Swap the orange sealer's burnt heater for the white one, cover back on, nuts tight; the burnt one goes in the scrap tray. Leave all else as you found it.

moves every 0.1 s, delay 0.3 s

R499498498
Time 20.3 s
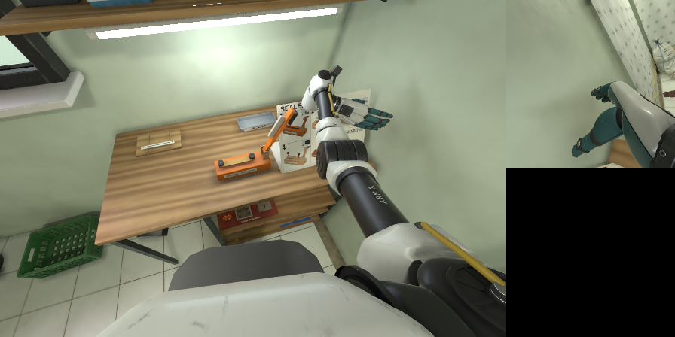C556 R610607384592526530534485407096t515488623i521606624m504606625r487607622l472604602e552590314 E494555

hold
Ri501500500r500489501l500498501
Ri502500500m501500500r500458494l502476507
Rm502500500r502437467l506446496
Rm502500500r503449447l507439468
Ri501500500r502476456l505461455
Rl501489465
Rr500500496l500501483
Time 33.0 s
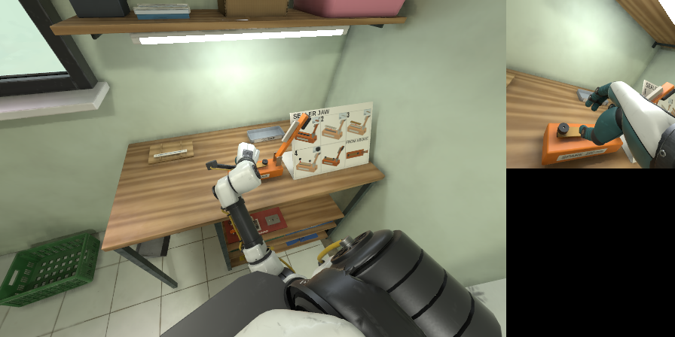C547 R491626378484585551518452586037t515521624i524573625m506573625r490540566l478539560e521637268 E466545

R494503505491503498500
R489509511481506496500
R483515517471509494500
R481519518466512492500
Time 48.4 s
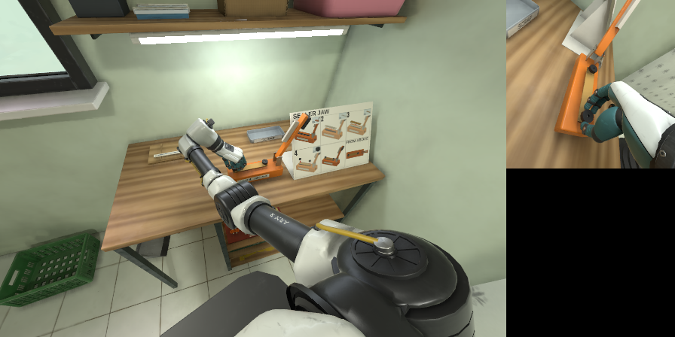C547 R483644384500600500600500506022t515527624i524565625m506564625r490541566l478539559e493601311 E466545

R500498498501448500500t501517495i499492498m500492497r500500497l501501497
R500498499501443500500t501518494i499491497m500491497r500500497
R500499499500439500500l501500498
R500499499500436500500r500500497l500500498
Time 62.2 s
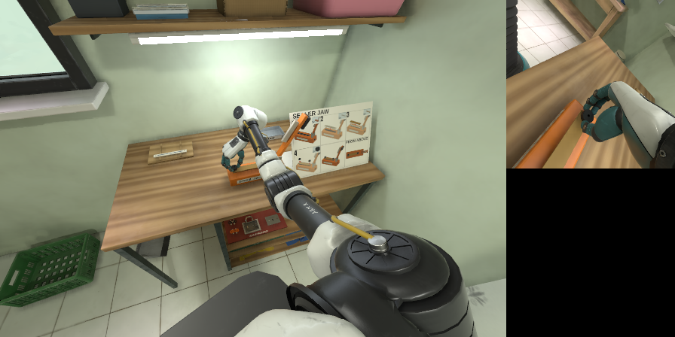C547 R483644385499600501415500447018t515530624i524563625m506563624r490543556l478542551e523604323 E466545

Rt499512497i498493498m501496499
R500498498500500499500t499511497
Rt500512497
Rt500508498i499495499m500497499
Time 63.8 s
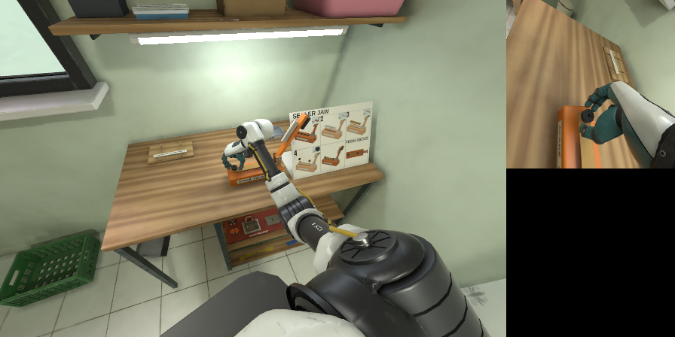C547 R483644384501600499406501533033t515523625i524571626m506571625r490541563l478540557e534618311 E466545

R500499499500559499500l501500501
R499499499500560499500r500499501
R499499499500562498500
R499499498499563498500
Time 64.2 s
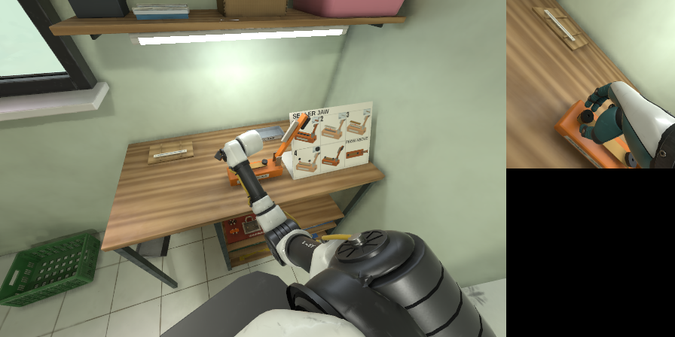C547 R483644384499600500459500591033t515523625i524571626m506571625r490541565l478540558e525627298 E466545

R499498498499563498500
R499498499500562498500
R499498499500560498500
R499498499500557499500
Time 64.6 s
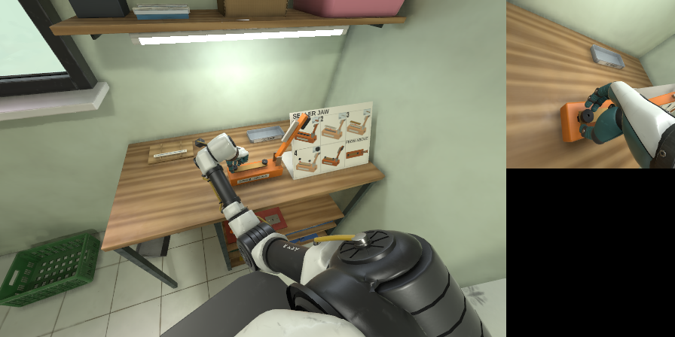C547 R483644384499600499544501590033t515523625i524571626m506571625r490540566l479540559e507624293 E466545

R499497498500552499500
R501496498499538499500
R501496498499520500500
hold
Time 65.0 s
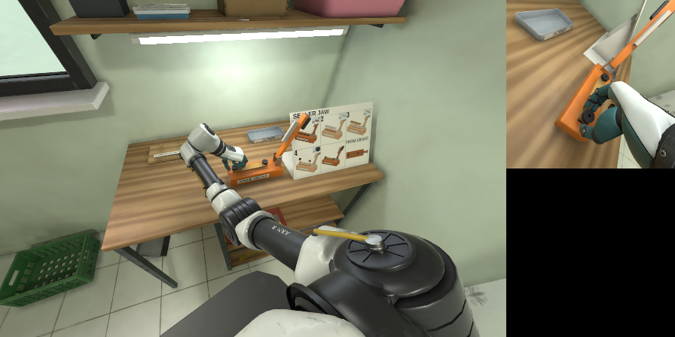C547 R483645385499600500596500529033t515523625i524571626m506571625r490540566l479540559e495610304 E466545

hold
Rt500502500i500497500m500499500
R500498499500499500500t500506500i500493500m500495500
R499499499500498500500
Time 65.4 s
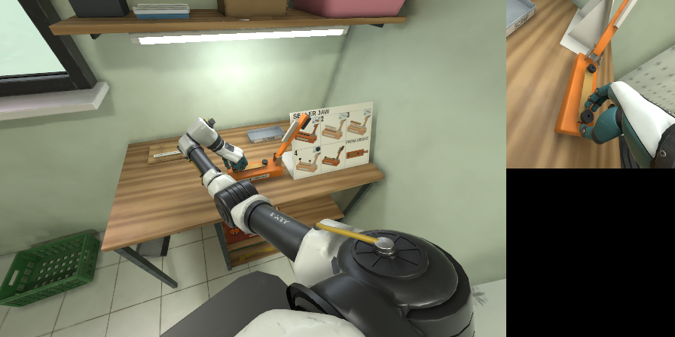C547 R483644384500600500600500503033t515523625i524571626m506571625r490540566l479540559e492601311 E466545

Rt500505500i500495500m500495500
R500498498501498500500t500502499i500498499m500500499
R500498498501498500500t501509497i499494498m500497498r500500498l500500499
R500498498500496500500t501516495i498492497m500495497r500500497l500500497
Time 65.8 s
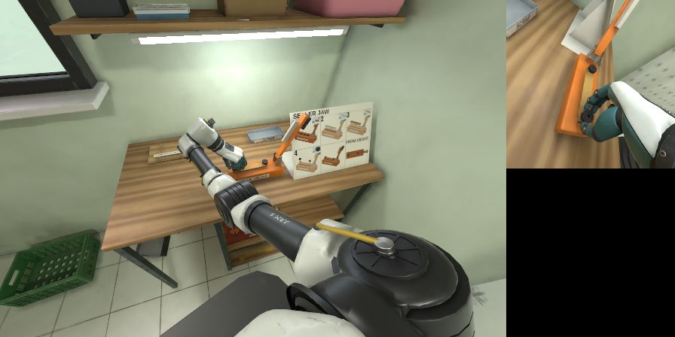C547 R483644384500600499600500505024t515527625i524565626m506566625r490540566l479540559e493601311 E466545

R500497499500486500500t502518495i498491497m500493498
R500497499500472500500i498489497r500500497
R500497498500458500500t501517495m500494498r500500497l501501498
R500498498501448500500l501501498
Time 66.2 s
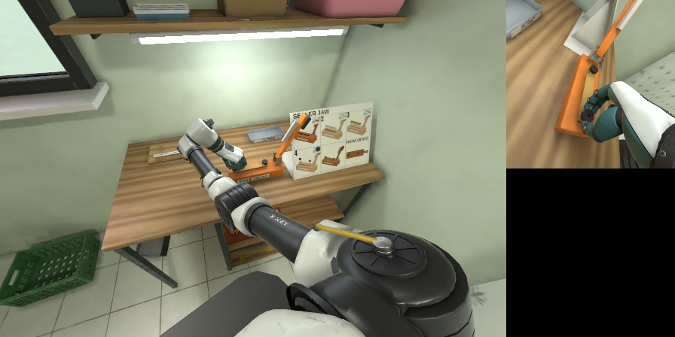C547 R483644384500600500600501510020t515529624i524564625m506564624r490540564l478540557e493602310 E466545

R500498499501442500500t501518494r500501497l501501498
R500498499501439500500t501519494i499488497m500493498l500500498
R500498499500438500500r500501497l500500498
R500498499501437500500i499488496l500500498
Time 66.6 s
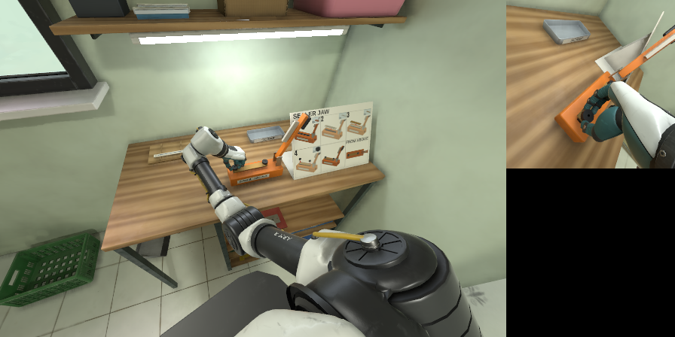C547 R483644384499600500575501566019t516530624i523564626m506564624r490540560l479540555e498615300 E466545

R500498499501438500500t500518494i498489496m500494497r500501498l500501498
R500498499500441500500t500516495i498491497m500495498
R499498499500442500500t500514495i498492497m500496498r500501499
R499498499500442500500t500515495i498491497m500495498r500501499
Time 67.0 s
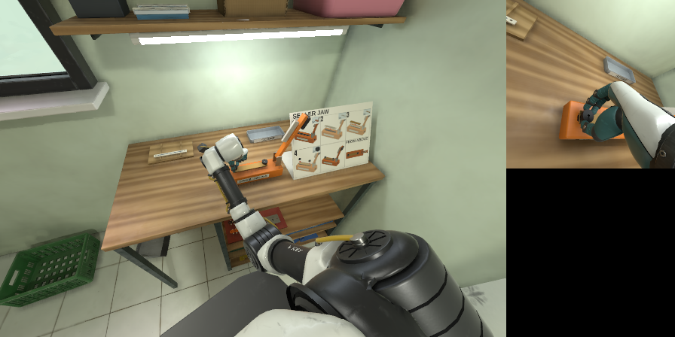C547 R483644385500600500498500600018t516530624i525563626m506563624r490541557l478541552e511626293 E466545

R499498498499441501500t500518495i498490497m500494498
R500498498499441501500t501519494r500501499
R500498499499441501500
R500498499499442500500m500493497
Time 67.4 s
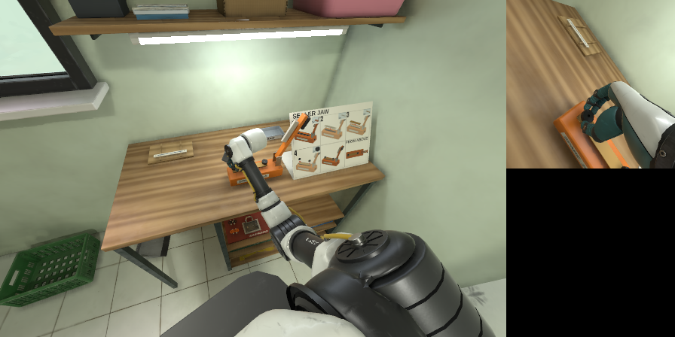C547 R483644385501600501425500566019t515529624i524563625m506563624r490542556l478542551e528626300 E466545

R499498499499443500500
R499498498499451501500
R500497498499458500500
R500498498499463500500
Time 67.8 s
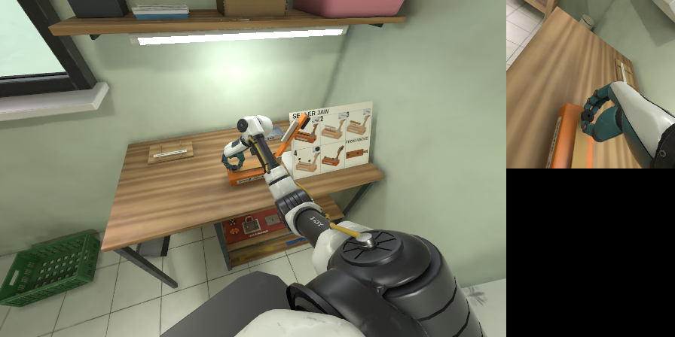C547 R483644384501600501400501491019t515530624i524564625m506563624r490543556l478542551e532615315 E466545

R500497498499472499500
R500497497
R500498497500497499500
hold
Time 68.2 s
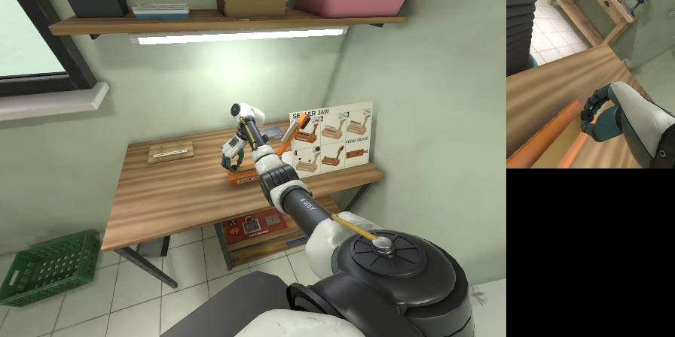C547 R483644385499600500422500438018t516530624i524564625m506563624r490543556l478542551e520600325 E466545

Rt499514496i499492498m500496499
Rt499506498i500496499m500498499
R500498498500502500500t500499500i500501500m500501500
R500498498500512500500t501498500i500503500m500502500
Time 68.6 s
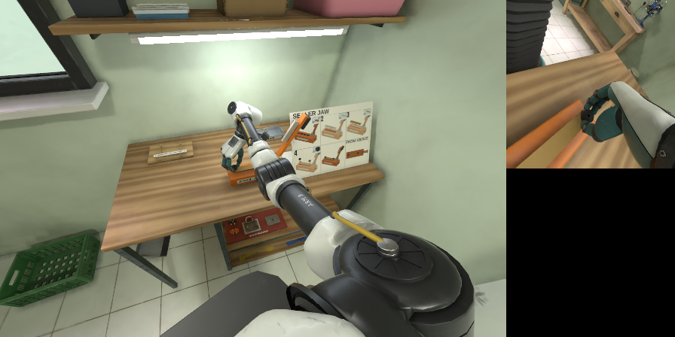C547 R483644384500600500426500433019t516530624i524564625m506563624r490543556l478542551e517596327 E466545

R500498498500526500500t501496500i499505500m500505500
R501498498500538500500i500504500
R500498498500546500500i500503500m500502500
R500498498500550500500t499499500i500503500m500501501r500499502l500499501
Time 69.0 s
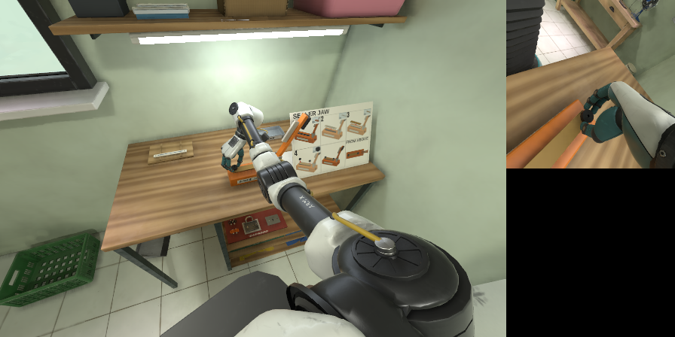C547 R483644384500600500419500441024t516527624i524566626m506565624r490543556l478542551e519598326 E466545

R499499498500555500500t499499500i500502500m500501501r500498506l501498505
R499499498500558500500m500502501r500499505l500499504
R498498498501560501500r500499503l500499503
R499498499501559500500r500500502l500500502
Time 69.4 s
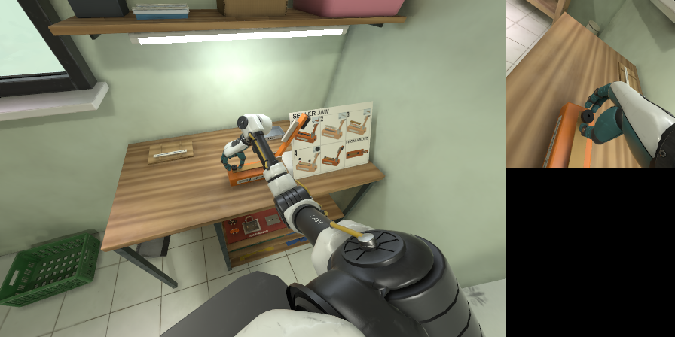C547 R483644384501600500400501502030t516524624i524570626m506568625r490542557l478541552e531613316 E466545

R499499499500558500500
R499499499500558499500r500500502
R500499499500558499500r500500502l500500502
R500499498500561499500
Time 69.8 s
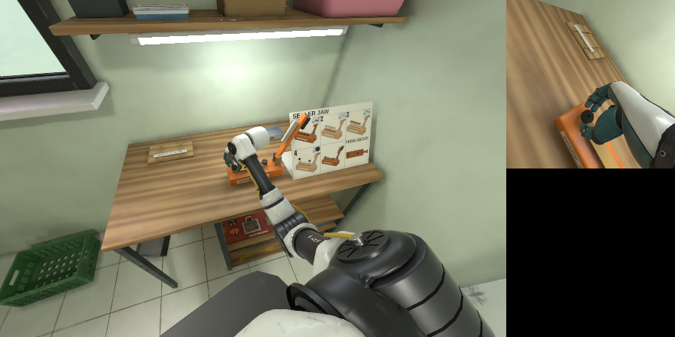C547 R483644384500600500434500575032t515524624i524571626m506570625r490541562l478540556e531625302 E466545

R499499498500563498500r500500502
R498499499499563498500l501500501
R498498499499563498500r500500502
R499498499500562498500r500499501
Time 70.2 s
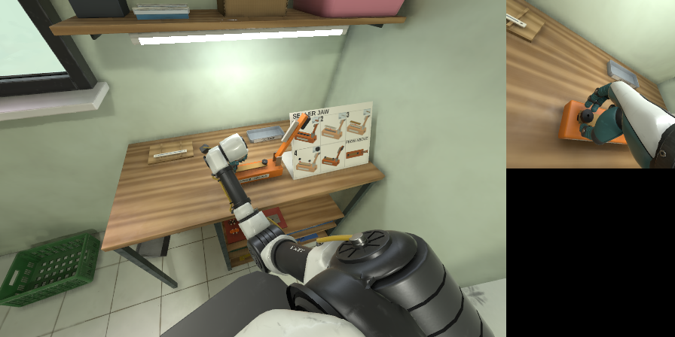C547 R483644384498600500512500599032t515524624i524571626m506570625r490541564l478540558e513627293 E466545

R499497498500558499500l500499501
R500497498500554499500
R501497498499547499500
R501497498499529499500
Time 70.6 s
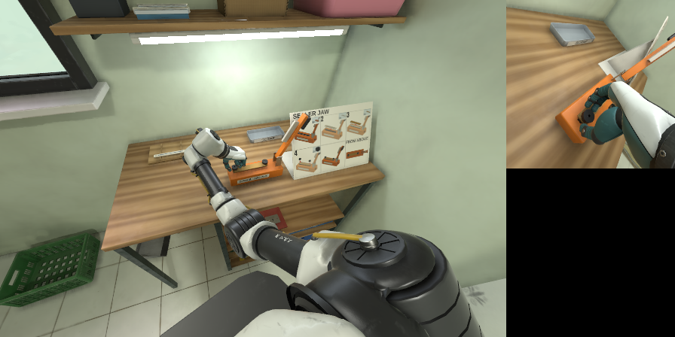C547 R483644385499600500584500555032t515524624i524571626m506570625r490540566l479540559e499617299 E466545

hold
R500498498500502500500
hold
hold
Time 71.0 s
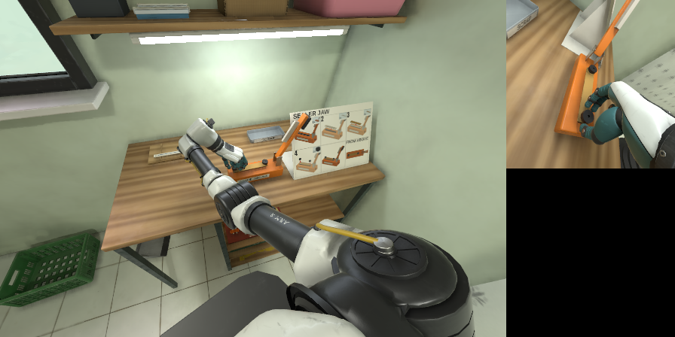C547 R483644384500600500600500504032t515524624i524571626m506570625r490540566l479539560e493601311 E466545

R499498499500499500500t500504500i500494500m500495500
R499498499500498500500
Ri500494500m500495500
R500498498500497500500t500503501m500497500
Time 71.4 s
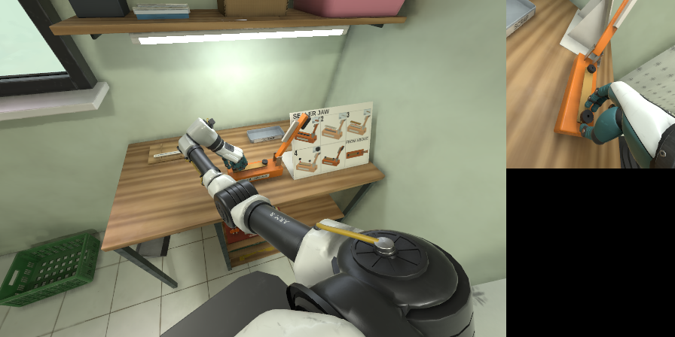C547 R483644384500600500600500503032t515524624i524571626m506570625r490540566l479539560e492601311 E466545

R500498498500494500500t500499500m501500500
R500498498500488500500t500507498i499495498m500497498r500500499l500501499
R500498499500472500500t501515495i499491497m500493497r500500497l501500497
R500498499500456501500t501520494i498489496m499491496
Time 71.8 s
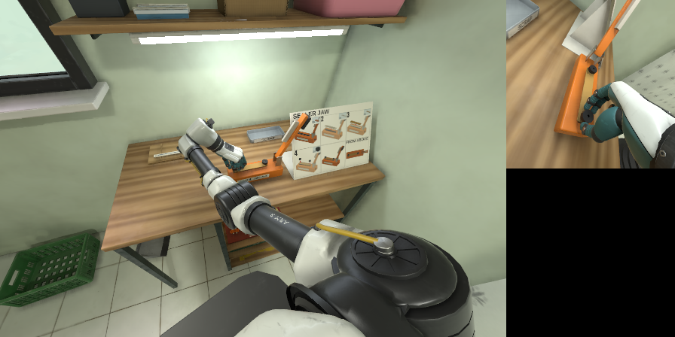C547 R483644384500600499600500507023t516527625i524565626m506565625r490540566l479539560e493601311 E466545

R500498498501445500500r500500497l501501497
R500498498501442500500i498489497m500491497r500500497l501500497
R500498498501440500500l500500498
R500498499500439500500r500500497l500500498
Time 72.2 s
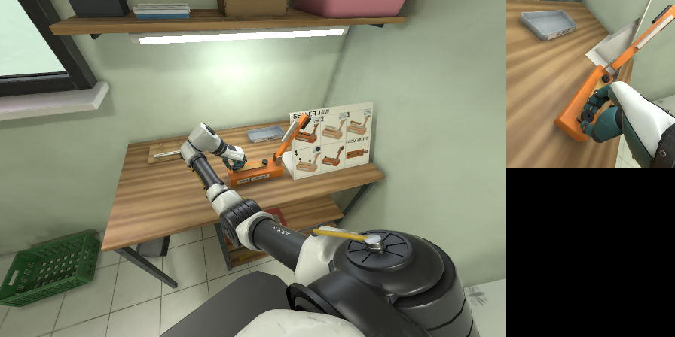C547 R483644384499600499587501550019t516529624i524563625m506563624r491540563l479539557e496611304 E466545

R500498499500437500500r500500497l500500498
R500498499500438500500
R499498498500440501500r499501498l500501498
R499498498500441501500
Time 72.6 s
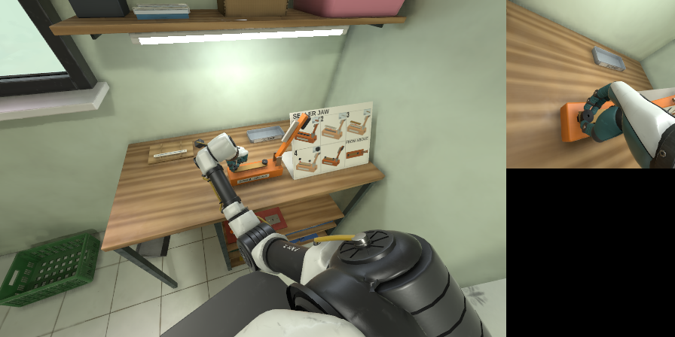C547 R483644384500600499519501598018t516529624i524563625m506563625r491540560l479539554e507624293 E466545

R499498498500441501500
R500498498499441501500t499517495m500492497r500501499l500501499
R500498498499440500500
R500498498499441500500
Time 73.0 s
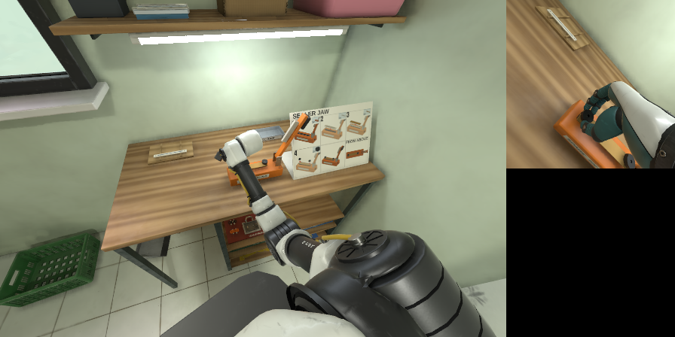C547 R483644384501600501440500580018t516529624i524563625m506563625r490540557l479540552e525627297 E466545

R500498498499443501500t500516495i499491497m500493497r500502499l500501499
R500498499498448501500t500515495
R500498499499452501500i499492498m500494498
R500497498499459500500
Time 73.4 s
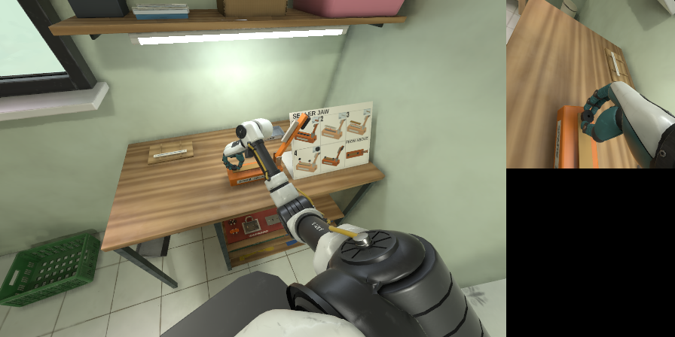C547 R483644384501600501400501509019t515529624i524562625m506563625r490541557l478541551e533618311 E466545

R500495498500476500500t501517495i498492497m499493497
R500494498500491500500i498491497
Rt502514496i498493497m499493497
Rt502512497i499494498m500495498
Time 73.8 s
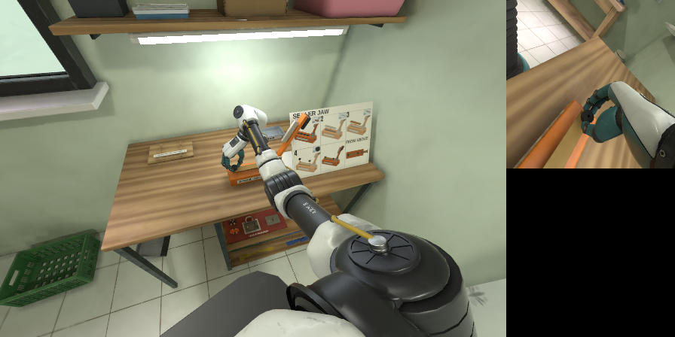C547 R483644384500600500414500449019t514529624i524563625m507563625r490543556l478542551e524604323 E466545

Ri499493498
hold
R499497499
R500492498
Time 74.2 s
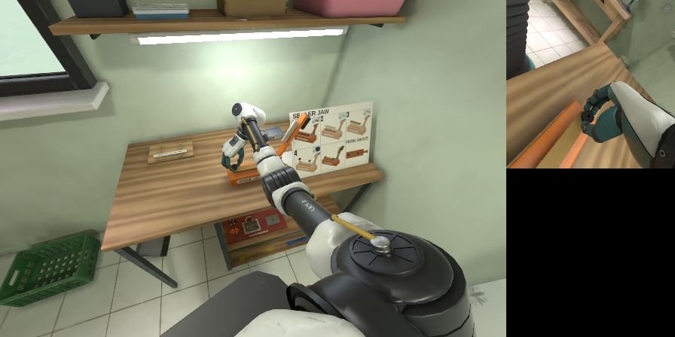C547 R483643384500600500416500446019t515529624i524563625m506563625r490543556l478542551e522602324 E466545

R501487496500502500500
R506486491500508500500
R510489485500516500500
R512493482500527500500t501515496i498492498m500494498
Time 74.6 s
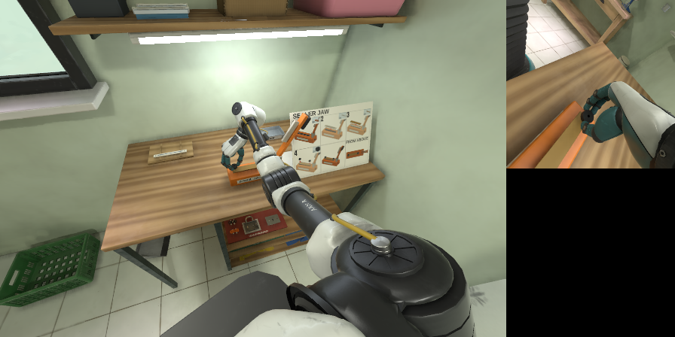C547 R483641384500600500415500447019t515529624i524563625m506563625r490543556l478542551e522601324 E466545

R512496482500536500500t501517495i498491497m500493497
R513498479500542500500t501519494i498490497m500492497
R514498476500545500500
R515499474500546500500
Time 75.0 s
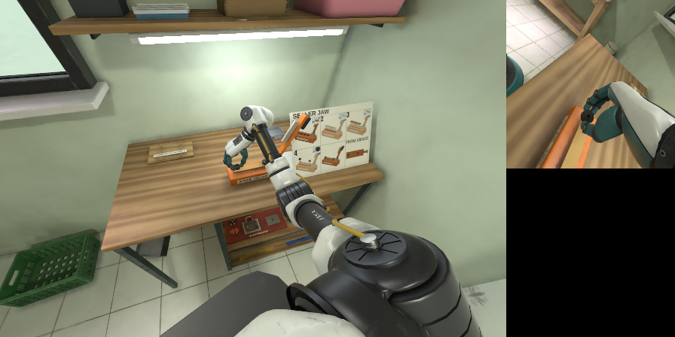C547 R487638379500600500404500472019t515529624i524563625m506563625r490543556l478542551e533610319 E466545

R515501475500547501500
R513504477500547501500
R511508480500544500500
R510522483500533500500
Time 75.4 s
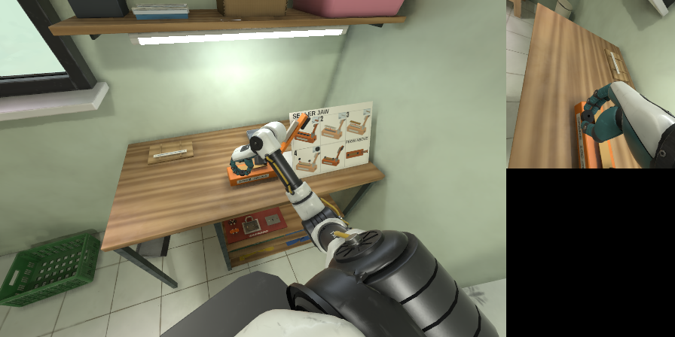C547 R493638370501600500406501535019t515529624i524563625m506563625r490543556l478542551e551622305 E466545

R509537485499518499500t502517495
R507543490499507499500
R503538495
R500528498
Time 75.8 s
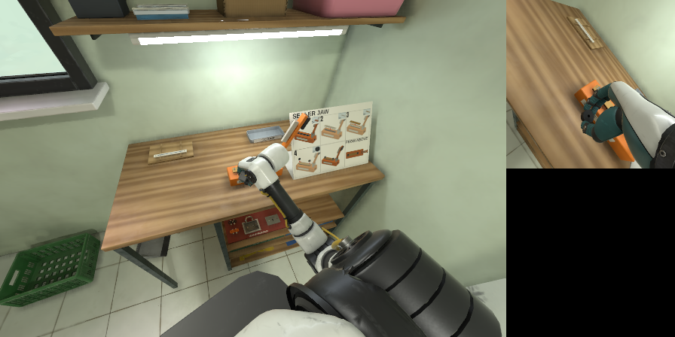C547 R498645363499600501437499578019t515529624i524563625m506563625r490543556l478542551e553631287 E466545

R499519499
R498509499
hold
Rt501516495i498491497m500493497
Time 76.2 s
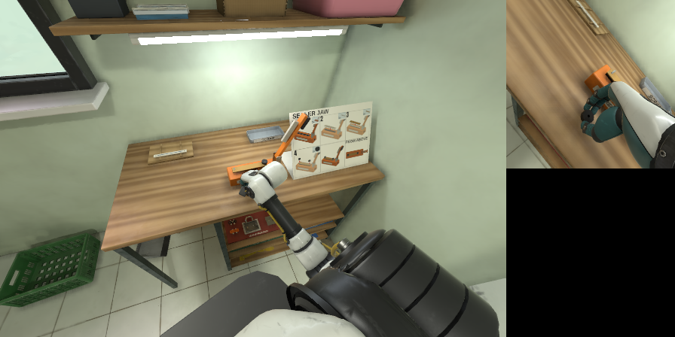C547 R499659361500600500440500580019t515529624i524563625m506563625r490543556l478542551e552634277 E466545

hold
hold
hold
R499499500t502518495i499490497m500492497
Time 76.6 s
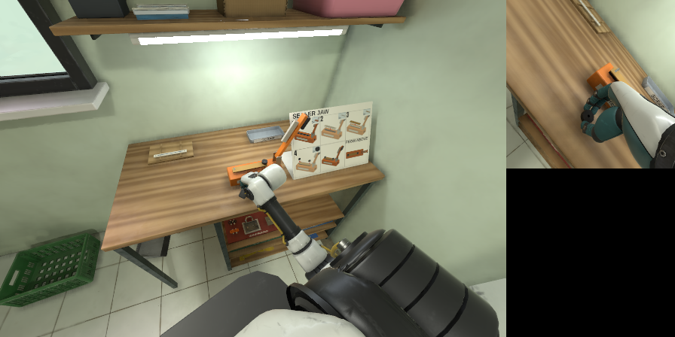C547 R499661361500600500439500580019t515529624i524563625m506563625r490543556l478542551e552635276 E466545

R499499501
hold
hold
Rt501515495i498491497m499493497
Rt501514496m500494498
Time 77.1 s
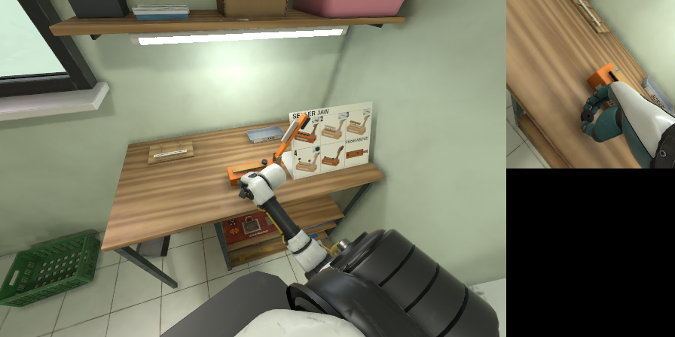C547 R499661361500600500439500580019t516529624i524563625m506563625r490543556l478542551e552635276 E466545

Rt500508498i499495499m500497499
Rt500501500i500499500m501500500
Rt500498500i500502500m500502500
Rt500496500i500504500m500504500
Rt500495500i500508500m500506500r500499502l500499501
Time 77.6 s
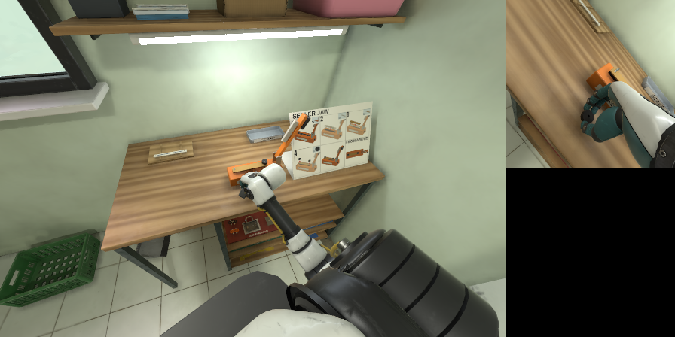C547 R499661361500600500439500580019t515529624i524563625m506563625r490543556l478542551e552635276 E466545

Rt500495500m500506500r500498504l500498504
Rt500498500i500504500r500499503l501497504
Rr500499506l501499505
R499499499
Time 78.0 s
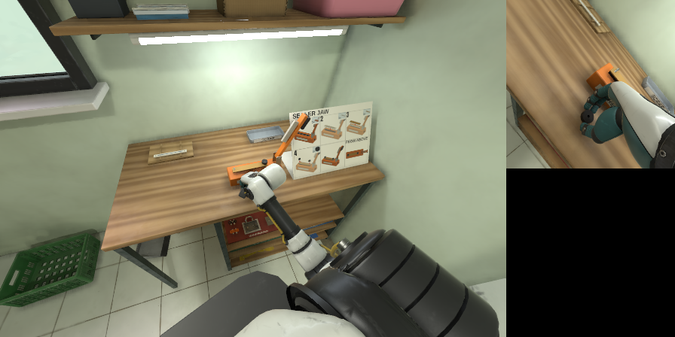C547 R499661361500600500439500580027t515525624i524567626m507567625r490543556l478542551e552635276 E466545

R499502499l500500502
R499503499r500500502l500500502
R500502499r500500502
Ri499500500l500500502
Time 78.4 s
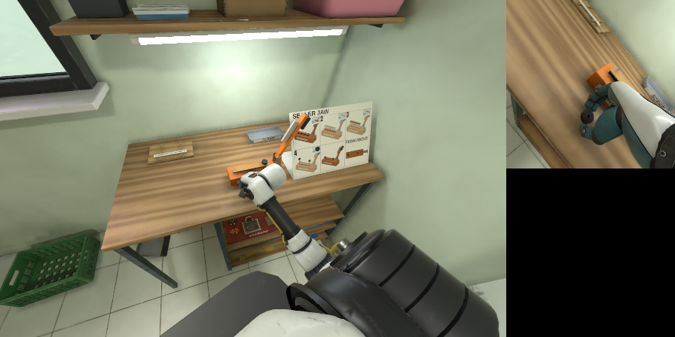C547 R499661361500600500439500580034t515523624i524571626m507571625r490541563l479540556e552635276 E466545

Rr500500502
hold
R500497500t500498500i500501499m500501500l501500501
R500491500
R499480500i500501500
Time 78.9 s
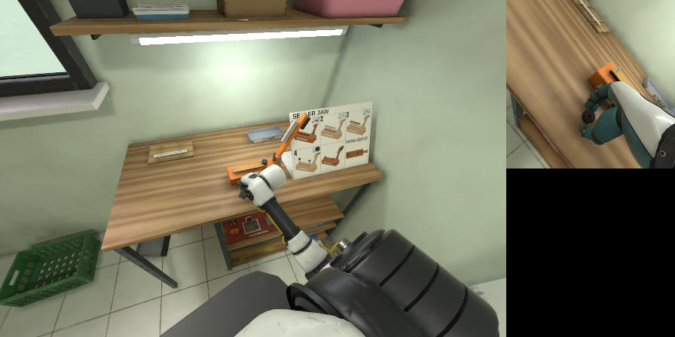C547 R499662361500600500439500580034t515523624i524571626m507571625r490541566l478539559e552635276 E466545

R499468499m500501500
R500459502500502500500
R502453508501505500500
R504456515501515499500
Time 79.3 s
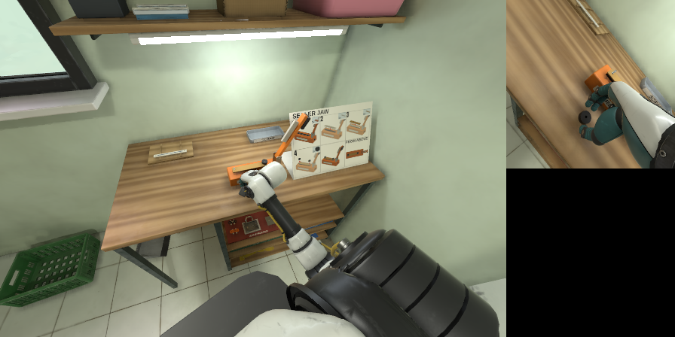C547 R499657361500600500439500580036t515521624i524572625m507572625r490541566l479539560e552635277 E466545

R506470518502530499500
R506484520503543498500
R506493522504548498500
R507496525504549497500
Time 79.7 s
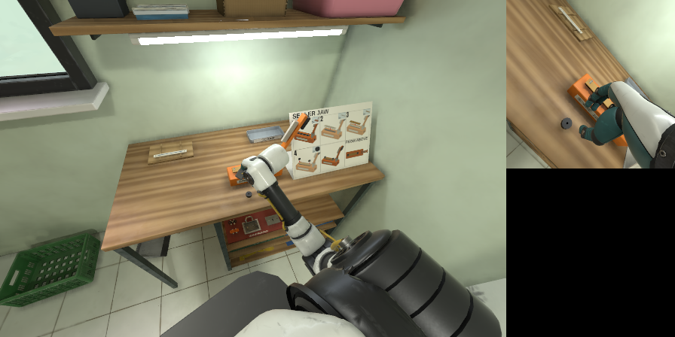C547 R500640366500600501451499587037t515521624i523572625m507573625r490541566l479539560e551632286 E466545

R509497527504549497500
R509498526504549497500
R509499524504549497500
R511499523504548497500
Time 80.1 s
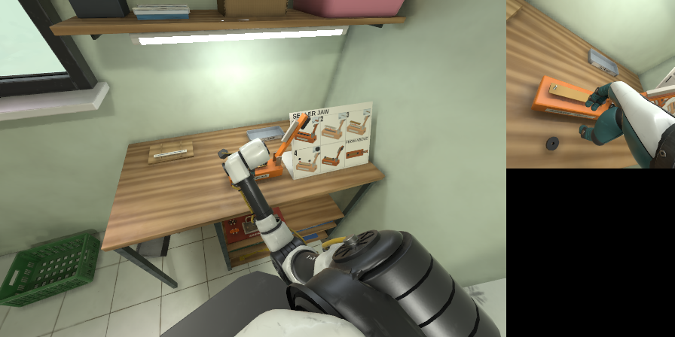C547 R504637376504600504516495599037t515521624i523572625m507573625r490541566l479539560e529633287 E466545

R515499526505547497500
R518498526505545498500
R519499523504542498500
R516499516503535499500
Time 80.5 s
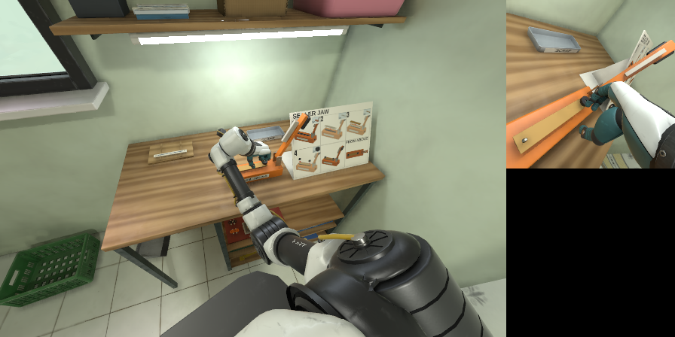C547 R509637386510599504575490566037t515521624i523572625m507573625r490541566l479539560e516625298 E466545

R509498507502520499500
R502498500
hold
hold
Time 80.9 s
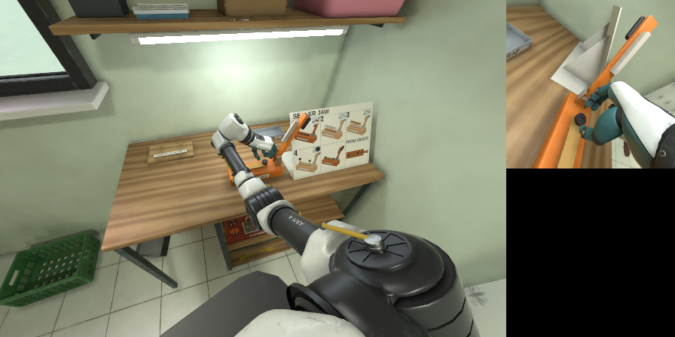C547 R516638395514599502597486517037t515521624i523572625m507573625r490541566l479539560e511611313 E466545

hold
hold
hold
R500498498
hold
